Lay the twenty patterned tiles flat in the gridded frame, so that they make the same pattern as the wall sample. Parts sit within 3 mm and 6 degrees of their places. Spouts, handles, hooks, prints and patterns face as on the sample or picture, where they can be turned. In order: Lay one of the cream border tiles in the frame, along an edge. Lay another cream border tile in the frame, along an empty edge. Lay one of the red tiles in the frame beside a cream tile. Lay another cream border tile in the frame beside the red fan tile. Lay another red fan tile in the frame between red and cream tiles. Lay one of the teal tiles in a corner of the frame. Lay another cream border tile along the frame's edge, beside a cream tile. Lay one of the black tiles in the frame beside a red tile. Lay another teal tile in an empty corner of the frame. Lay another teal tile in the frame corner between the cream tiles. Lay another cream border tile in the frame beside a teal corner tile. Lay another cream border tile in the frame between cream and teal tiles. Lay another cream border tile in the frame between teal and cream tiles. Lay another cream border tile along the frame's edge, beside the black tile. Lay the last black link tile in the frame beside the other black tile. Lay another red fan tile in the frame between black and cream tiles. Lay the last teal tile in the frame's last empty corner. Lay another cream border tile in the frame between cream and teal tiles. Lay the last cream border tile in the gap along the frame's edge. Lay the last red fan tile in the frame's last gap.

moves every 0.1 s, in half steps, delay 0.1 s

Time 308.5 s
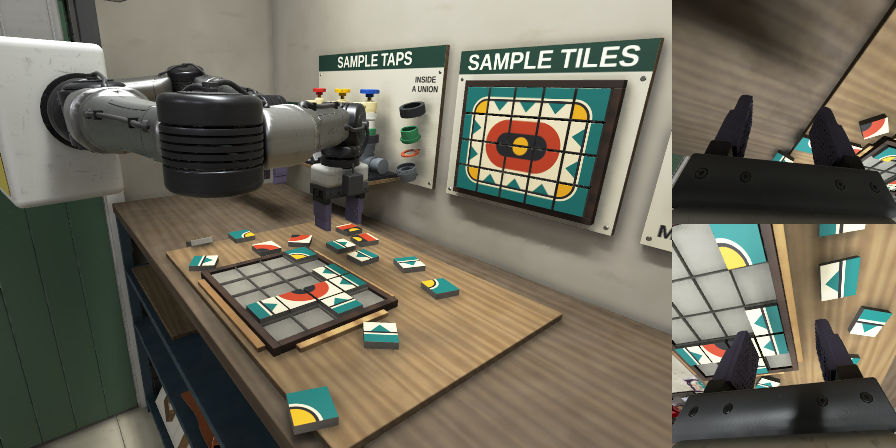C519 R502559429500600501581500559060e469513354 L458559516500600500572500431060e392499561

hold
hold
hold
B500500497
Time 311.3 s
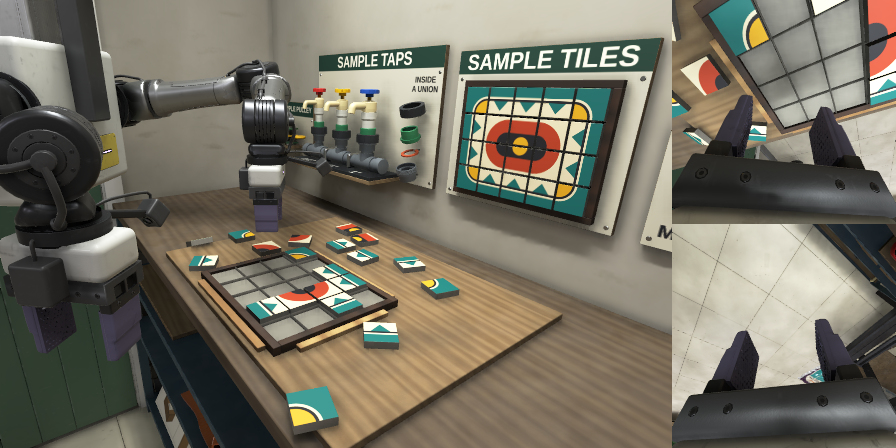C519 R441559333500600500599500486060e365513303 L470560425500600500503500400060e455499504

hold
hold
R502500502
R506500513500502500500 L497502504500502500500
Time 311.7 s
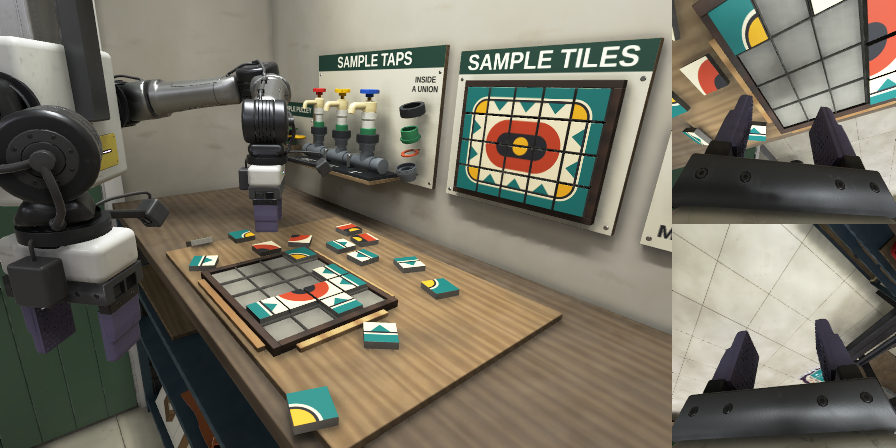C519 R441559333500600500599500486060e365513303 L470560425500600500503500400060e455499504

R515502531500504498500 L494502509500506500500
R527506564503508496500 L490506521500512500500
R540508592503514496500 L488508530500516500500
R549510612505516497500 L484510536500520500500
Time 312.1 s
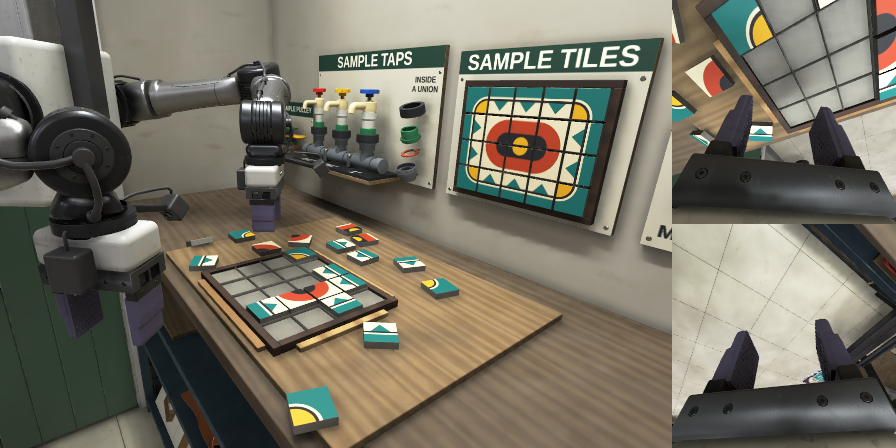C519 R446560345502600501598498479060e375512304 L468561429500600500495500400060e455500508

R554510621505518495500 L483510538500522500500
R555510624505518495500 L481510539500524500500
R553510623505518495500e621494540 L479512539500524500500e500500524
R555508626507518495500 L479512539500524500500
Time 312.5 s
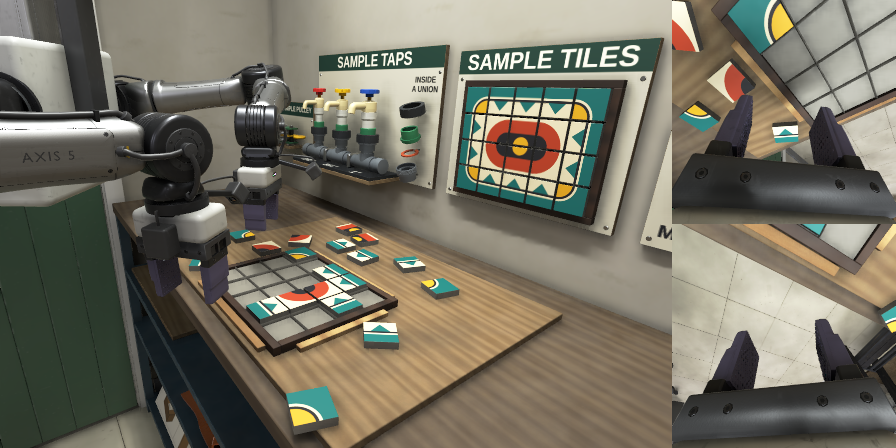C519 R458563371506600504594496467060e400512310 L464563437500600500478500402060e456500516

R555508624507518495500 L481510537500522500500
R555510624507518497500 L481510539500522500500
R553510623505518497500 L481512539500522500500
R553510623505518495500 L481512539500524502500
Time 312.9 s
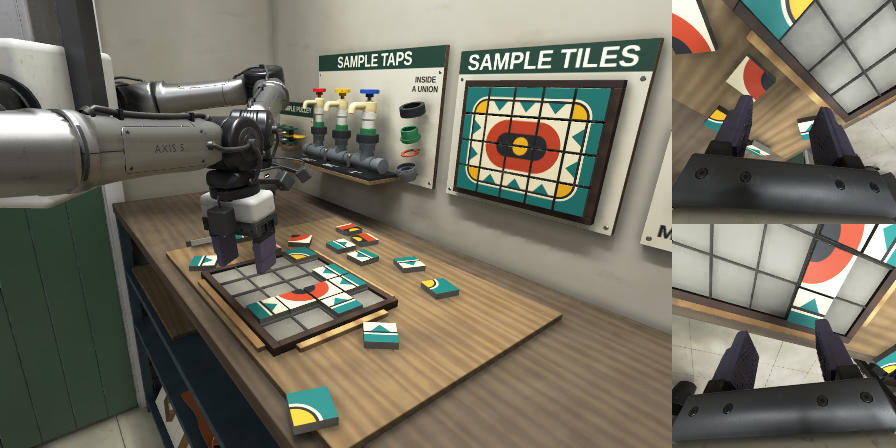C519 R470564398509599507589495454060e425512324 L460565445501600500462500408060e455500525

R553510623507518495500e595504594 L481512537502524502500
R555508624507518495500e585504594 L481512537502522500500
R555508624507518495500e579504603 L481510537500522500500
R555510626507518497500 L479512539500522500500
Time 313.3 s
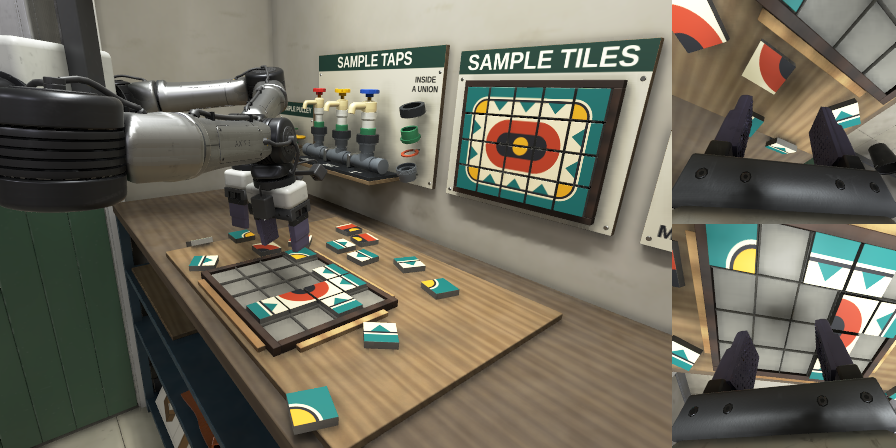C519 R481567424513599510582495443060e443514345 L456568453500600500447500415060e454501532

R555508626507518495500 L481510539500524500500
R555508624507518495500 L481512539500524500500
R556508622507518495500 L481512537500522500500
R556510622509518497500e536510620 L481512537500522500500
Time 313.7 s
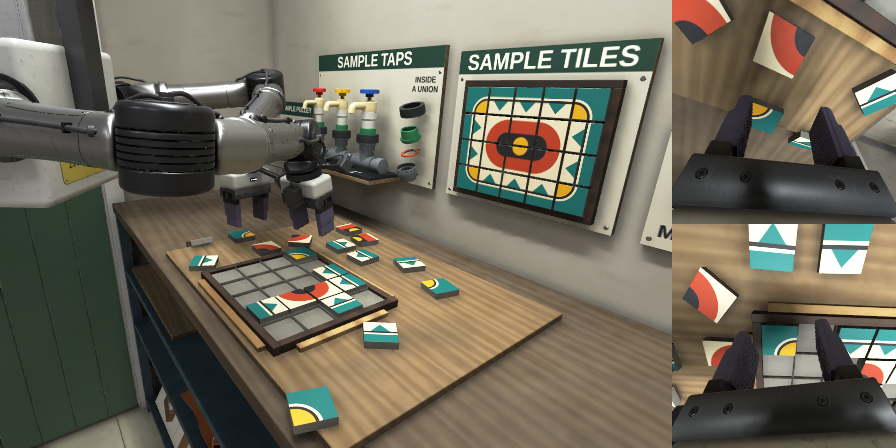C519 R493568451517598512573496432060e455517369 L452570461500600500433500426060e452503540

R558510622509518497500 L479512539500524500500
R556514620507516495500 L481514539500524500500
R553520615507516495500 L482518535500520500500
R542524593507514497500 L485522528500516500500
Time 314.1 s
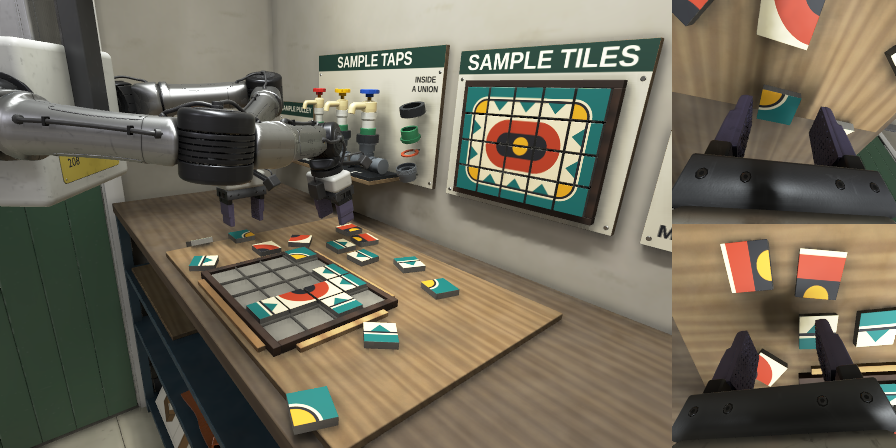C519 R504572476520597515564499423060e459520396 L448573469501600500422500438060e450504548

R533528567505510497500 L488526520500514502500
R520526534 L494522511
R512520512502502498500 L497516504500502500500
R506512499 L500510500
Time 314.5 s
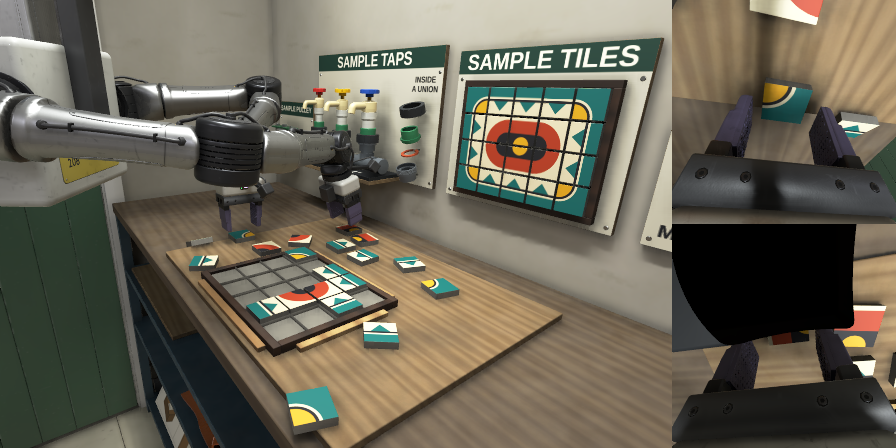C519 R508576487522596517561500420060e458524408 L446578473500600500418500443060e449507550

hold
L500500500
hold
R502502500
R508508503498502500500
